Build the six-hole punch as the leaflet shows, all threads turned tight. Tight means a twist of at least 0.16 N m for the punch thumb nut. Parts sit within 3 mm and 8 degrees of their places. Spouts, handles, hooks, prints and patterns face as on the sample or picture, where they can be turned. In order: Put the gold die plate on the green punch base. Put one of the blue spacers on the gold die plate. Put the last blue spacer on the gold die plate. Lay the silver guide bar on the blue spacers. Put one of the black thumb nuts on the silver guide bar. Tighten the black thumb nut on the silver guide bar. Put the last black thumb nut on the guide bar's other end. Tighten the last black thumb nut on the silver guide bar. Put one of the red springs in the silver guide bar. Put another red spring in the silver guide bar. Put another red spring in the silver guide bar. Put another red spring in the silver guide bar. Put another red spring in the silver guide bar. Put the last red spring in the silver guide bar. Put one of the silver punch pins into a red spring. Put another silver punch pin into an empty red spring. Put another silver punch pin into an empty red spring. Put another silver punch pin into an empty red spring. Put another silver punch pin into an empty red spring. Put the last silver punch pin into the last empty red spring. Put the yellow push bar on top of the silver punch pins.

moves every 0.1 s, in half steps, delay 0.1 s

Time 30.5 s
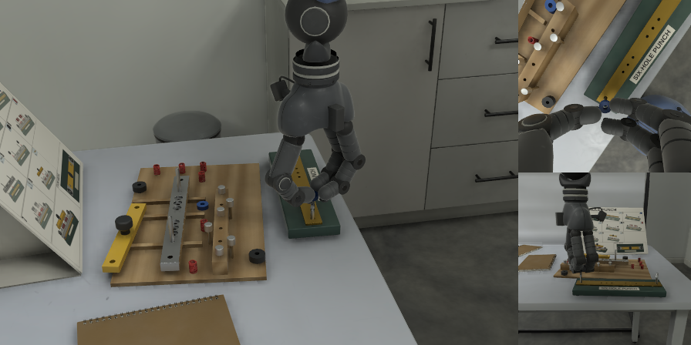C529 R515623455500600500581500558004t500484659i515516661m485506658e557485542

R501508497
R502508499t500505498i500491495
R501508497
R501508497
R501508497
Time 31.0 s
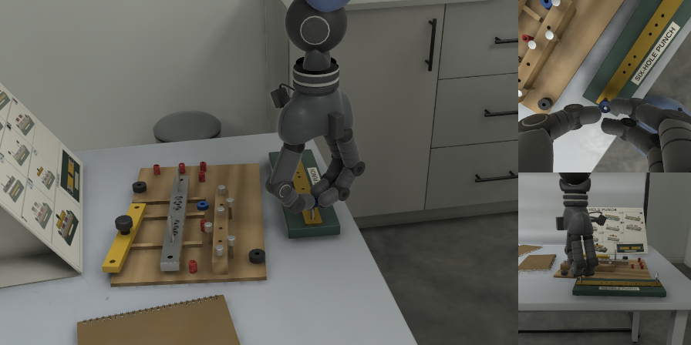C529 R515626455500600500581500558004t500484659i515516661m485506658e556487542

R501508497
R501508497
R501508497
R501508497e498504495
R501508497
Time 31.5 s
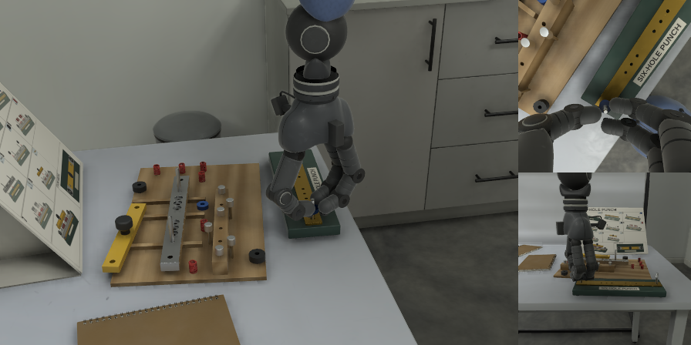C529 R515629455500600500581500558004t500484659i515516661m485506658e556489542

R501508497
R500508500
R500508500
R501506497
R501502497
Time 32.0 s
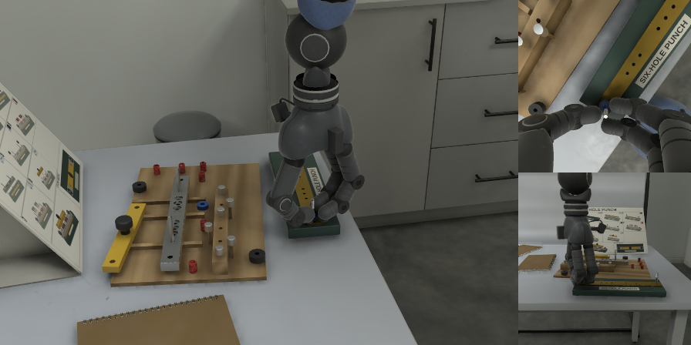C529 R515631455500600500581500558004t500484659i515516661m485506658e555490541

hold
hold
Rt500502499i500495498
Rt500501500i500499500
Rt500498500i500502500m500502500
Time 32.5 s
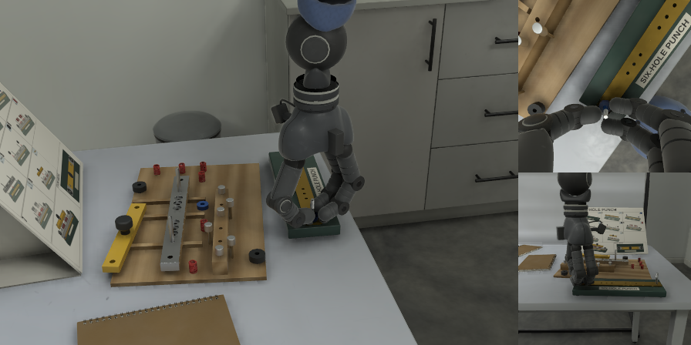C529 R515632455500600500581500558004t500484659i515516661m485506658e555491541

Rt500497500i500503500m500503500
Rt500495500i500505500m500505500
Rt500495500i500504500m500510501
R502496499t500497499i500501499m500510501
Rt500499499m500508502
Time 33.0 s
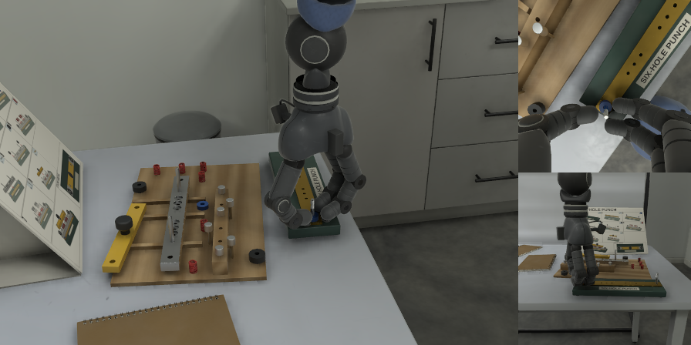C529 R515632455500600500581500558015t500479660i515520661m485513658e555491541

hold
hold
R501492497m500501501
R501478497
R499460498
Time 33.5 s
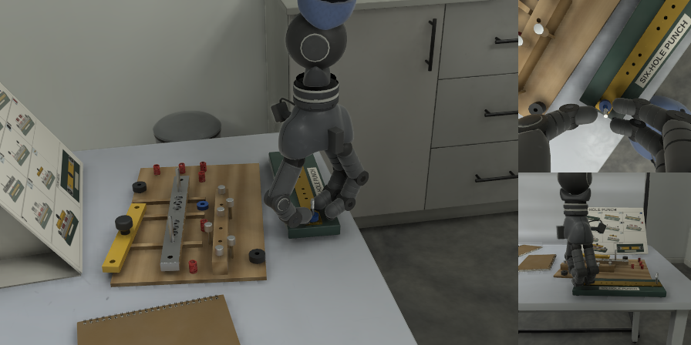C529 R515631455500600500581500558018t500479659i515520660m485519660e555490541

R498442501
R493440503500508500500
R486450508502522499500
R479466512502532499500
R475478513500536500500e503502512
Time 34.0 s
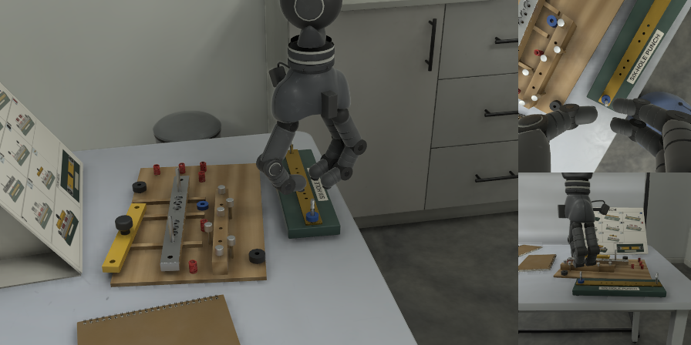C529 R512618457500600500587500549018t500479659i515520660m485519660e559484543

R476488515500538500500e500508511
R474494516500540500500e498514510
R472498515500540500500
R472500517500538500500
R472502517503538501500
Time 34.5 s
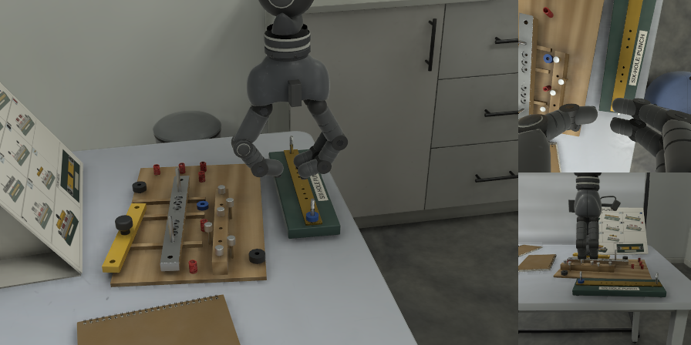C529 R505616461500600500599500515018t500479659i515520660m485519660e559485546

R472504517503540501500
R472504517500540500500
R473502519500538500500
R472502517501538502500
R473502514501538502500
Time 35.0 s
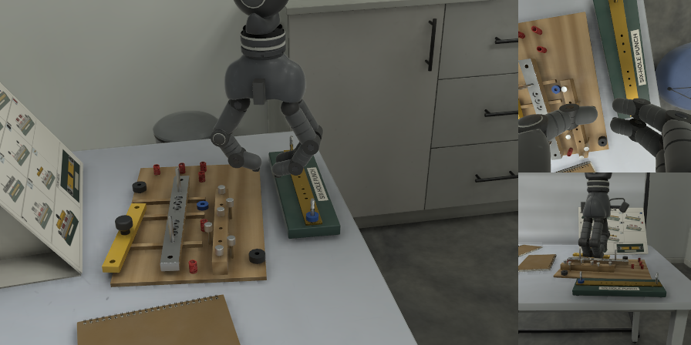C529 R498617467500600500598500479018t500479659i515520660m485519660e558491549

R473504514500538500500e495516502
R472502517500538500500e494516501
R472502517503540501500
R472502517501540502500
R472504515500538500500
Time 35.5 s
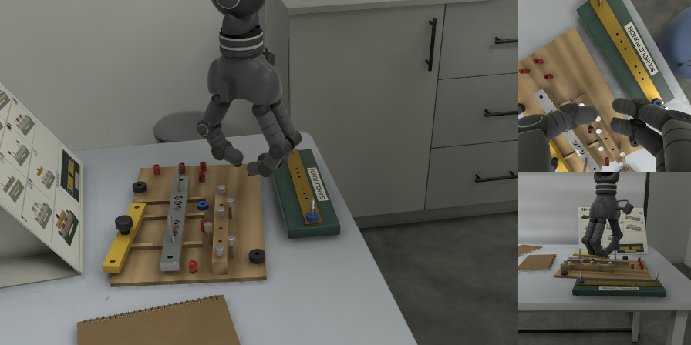C529 R490618472500600500584500446018t500479659i515520660m485519660e557495550

R473504519500538500500
R474502516501538502500
R474502516501538502500
R474502516500538500500
R472502517502538499500e494510492
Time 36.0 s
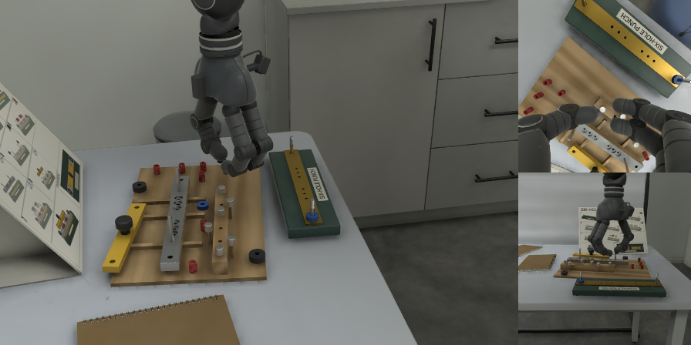C529 R483620476500600500560500420018t500479659i515520660m485519660e555500552

R472504517502540499500e497490484
R473506514501540502500e495494485
R476508515501538502500
R476514515500538500500
R478520514500538500500
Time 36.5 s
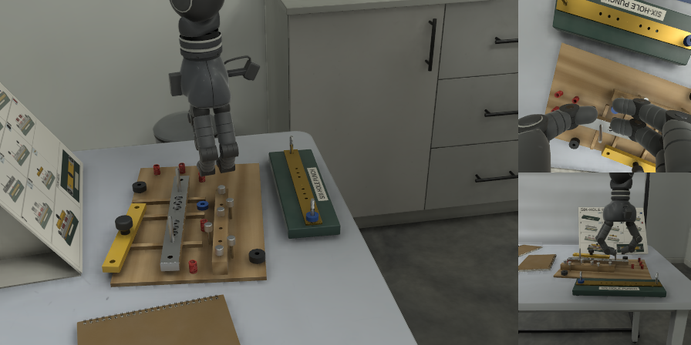C529 R475622481500600500527500404018t500479659i515520660m485519660e554501550

R481528511501536502500
R485530507501526502500
R493528503500512500500
R498520501500504500500
R500508500
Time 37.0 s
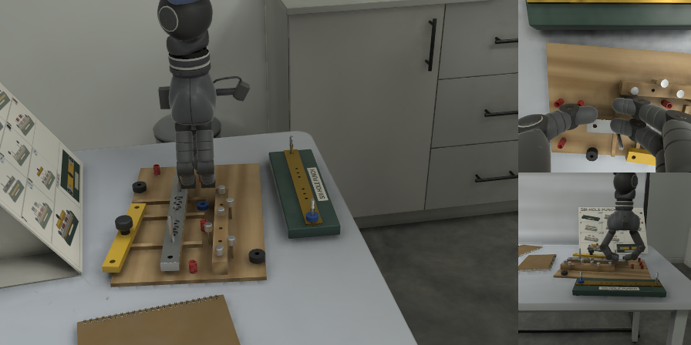C529 R471630484500600500504500400018t500479659i515520660m485519660e552509550

hold
hold
hold
R495498498
R488498497
R485498496
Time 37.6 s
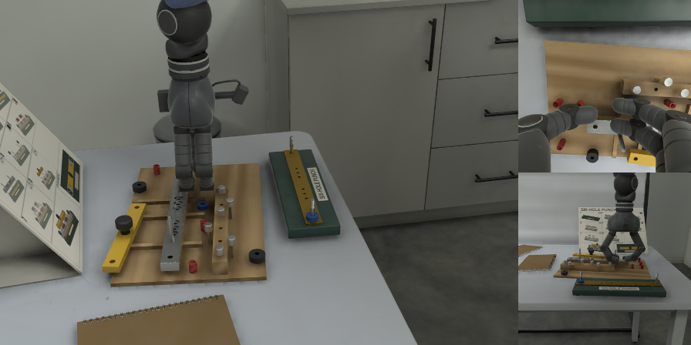C529 R470630484500600500504500400018t500479659i515520660m485519660e552510550

R485498496
R486498498
R489498496
R492498497
R498496496
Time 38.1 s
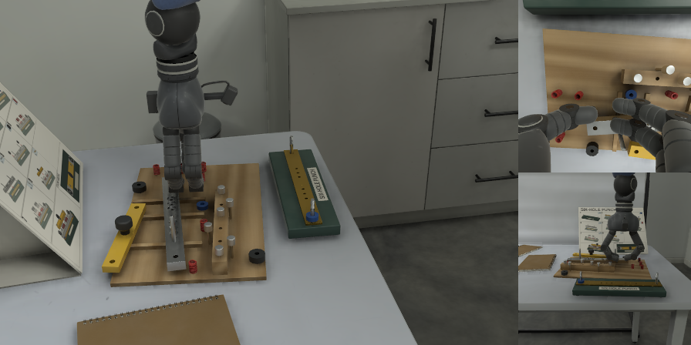C529 R466630484500600500504500400018t500479659i515520660m485519660e551511547

R510494489e499494494
R518492477e498494490
R520488462
R516486453
R512486459
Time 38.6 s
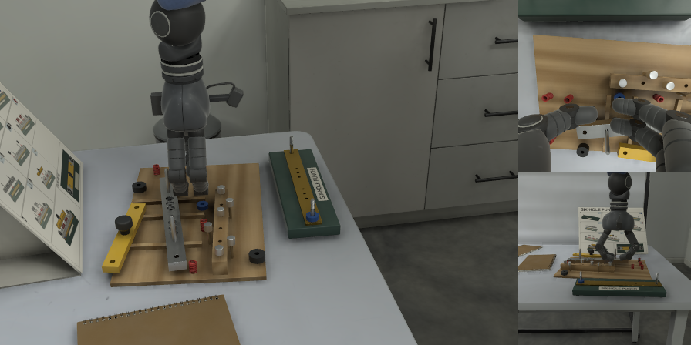C529 R469629478500600500504500400018t500479659i515520660m485519660e550510545

R507490473
R505494487
hold
hold
Rt500503503i500497501m500497501
hold
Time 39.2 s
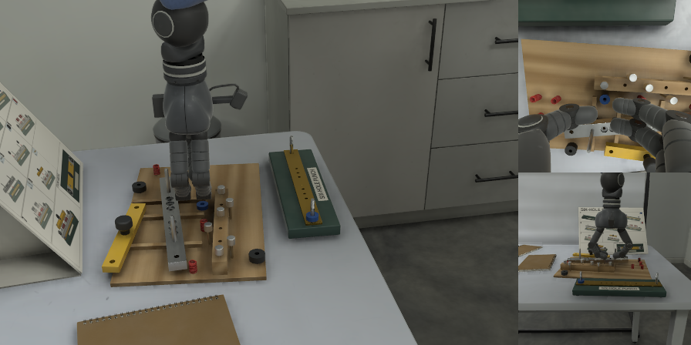C529 R470628473500600500504500400018t500479659i515520660m485519660e550509542

Ri500497501
Rt500503503i500497501m500497501
Ri500497501m500497501
Rt500503503i500497501m500497501
Rt500503503i500497501m500497501
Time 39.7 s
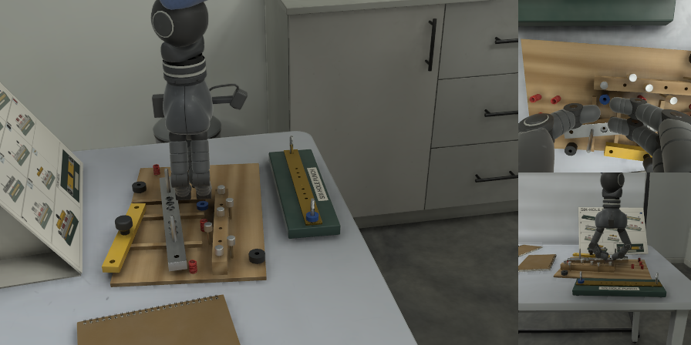C529 R470628473500600500504500400010t500483663i515516662m485515662e550509542

Rt500503502i500497501m500497501
Rt500504501i500497501m500497501
Rt500505500i500497501m500497501
Rt500505500i500497501m500497501
Rt500505500i500497501m500497501
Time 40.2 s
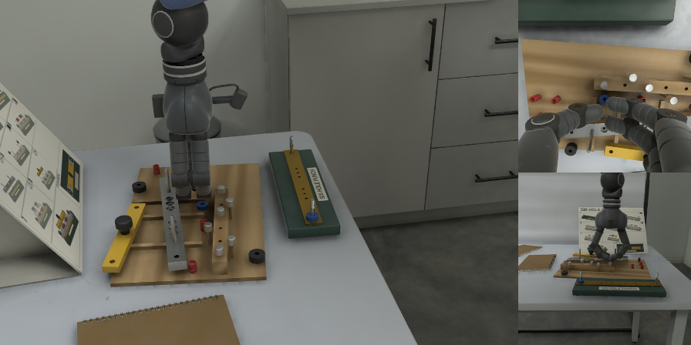C529 R470628473500600500504500400001t500488666i515512663m485511663e550509542

Rt500505500i500497501m500497501
R501498497t500503500i500497501m500497501
R502500495503498501500i500497500m500497500
Ri500497500m500497500
R502500495500496500500t500501500i500497501m500497501
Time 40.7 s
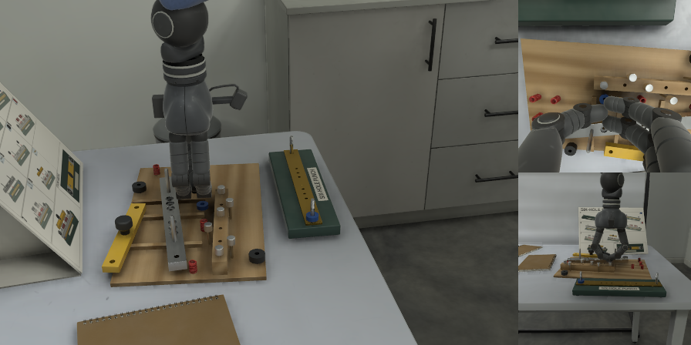C529 R470628473500600500505500400000t500493666i515508665m485508665e549509542

R501502497
R501502497500496500500i500497501m500497501
R501500497
R500500496500498500500i500497500
R503500497500498500500i500498501m500498501
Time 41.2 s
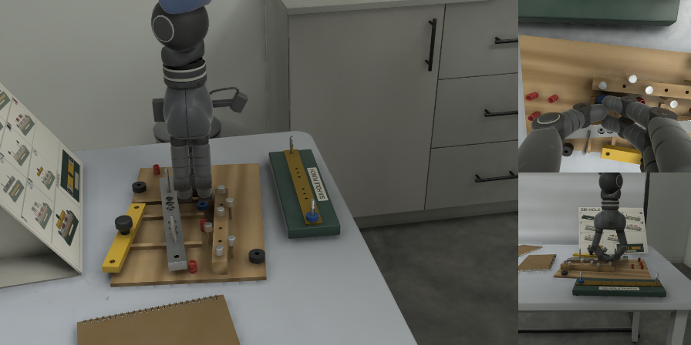C529 R470629472500600500508500400000t500492667i515506667m485506667e549509541

R503500497
R501500497500498500500t500502499i500499501m500499501
Ri500500501m500500501
Rt500502499i500500501m500500501
Rt500502499i500500501m500500501
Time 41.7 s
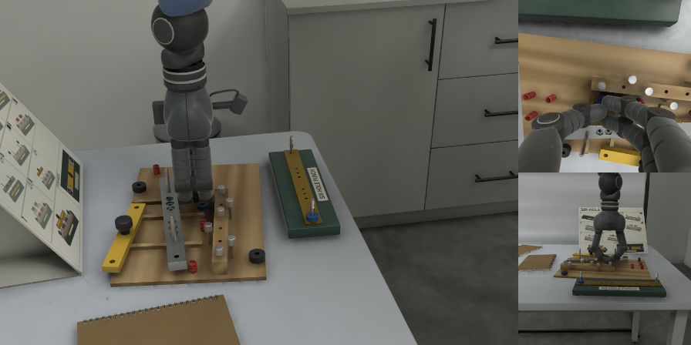C529 R470630472500600500510500400000t500492668i515505668m485505668e549510541

R502494499t500501500i500500501m500500501
R502480499t500500502i500500502m500500502
R501464497t500499503i500501501m500501501
R501460497t500499503i500501502m500501502
R501468497t500498503i500501502m500502502
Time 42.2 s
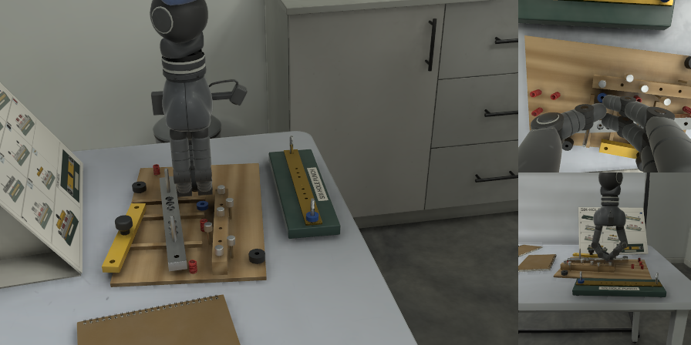C529 R470625472500600500509500400000t500491671i515506671m485506671e549508541

R501482497t500497503
Rt500496504i500502502m500502502
Rt500496503i500502502
Rt500496503i500502502m500502502
Ri500503502
Rt500488505i500512506m500512506
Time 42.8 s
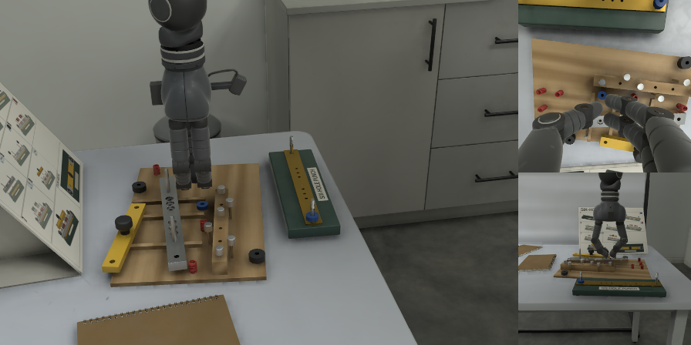C529 R470622472500600500510500400002t500485676i515510674m485510674e550505541

Rt500466508i500537510m500536510
Rt500443504i500556507m500559508
Rt500437497i500561501m500565500
Rt500457494i500549494m500546495
Rt500476493i500530493m500528493
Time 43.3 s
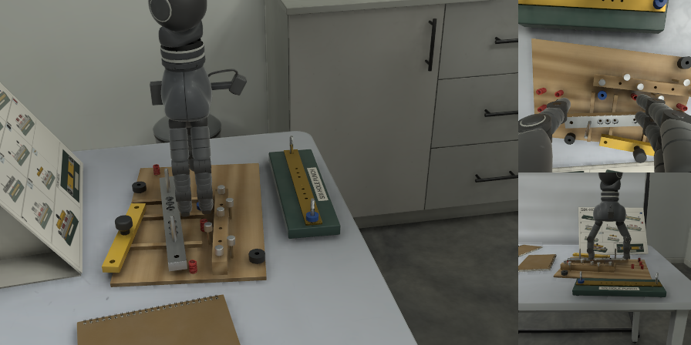C529 R470622472500600500510500400125t500424682i515570684m485572684e550505541

Rt500489496m500512496
hold
Rt500502499i500497499m500497499
R502498499t500513500i500488500m500489500
Rt500512500i500488500m500489500
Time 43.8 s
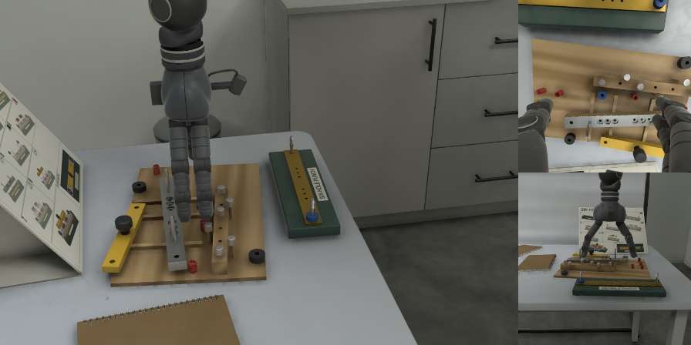C529 R470622472500600500510500400152t500408677i515589678m485589678e550505541

Rt500511500i500488500m500489500
Rt500508500i500489500m500490500
Rt500507500i500488500m500490500
Rt500505500i500488500m500490500
Rt500506500i500488500m500490500
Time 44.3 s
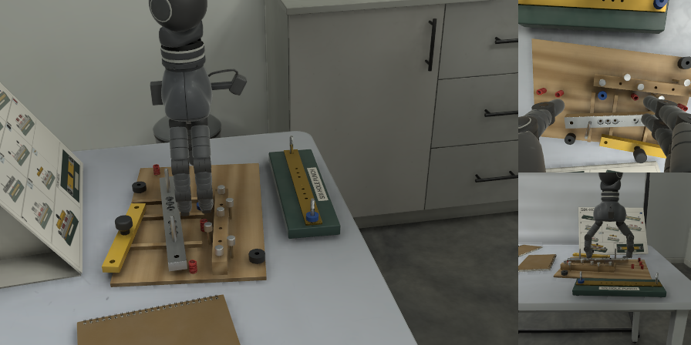C529 R470622472500600500509500400120t500426677i515568678m485570679e550506541

Rt500507500i500488500m500489500
Rt500508499i500488500m500489499
Rt500508499i500488500m500489499
Rt500509500i500488500m500489500
Rt500509500i500488500m500488500
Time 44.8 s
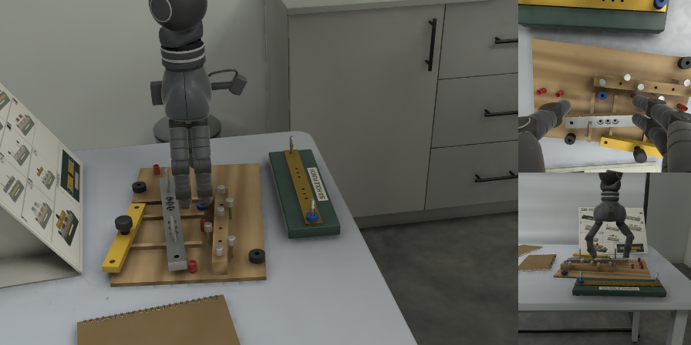C529 R470622472500600500510500400093t500437676i515550678m485554678e550506541

Rt500510500i500488500m500488500
Rt500509500i500488500m500488500
Rt500509500i500488500m500488500
Rt500512500i500488500m500488500
Rt500512500i500488500m500488500
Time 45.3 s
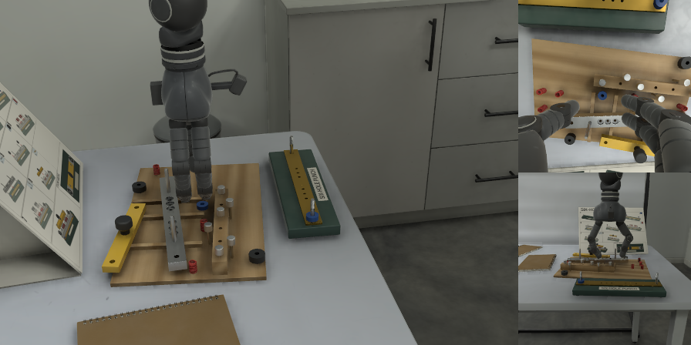C529 R470622472500600500510500400062t500451677i515533678m485537678e550506541

Rt500512500i500488500m500488500
Rt500512500i500488500m500488500
Rt500512500i500494500m500488500
Rt500512500i500494500m500494500
Rt500512500m500495500
